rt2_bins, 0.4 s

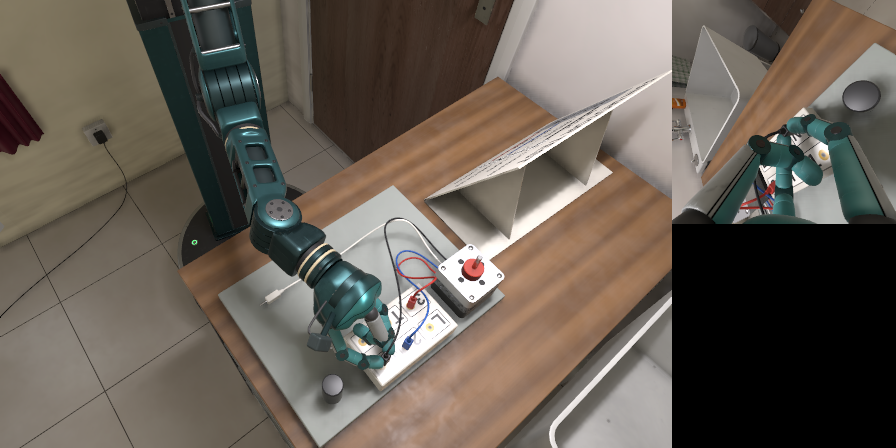R 676 49 952, 66 27 -70, -65 -27 -71, 20, tips 0 29 103, 12 7 150, -11 7 149. Base. Camera 820 -107 1607, -48 24 -84, 41 91 2

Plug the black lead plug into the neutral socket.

0 127 127 123 130 127 128 246 128 128 128 128 128 128 128 128 128 128 128 128
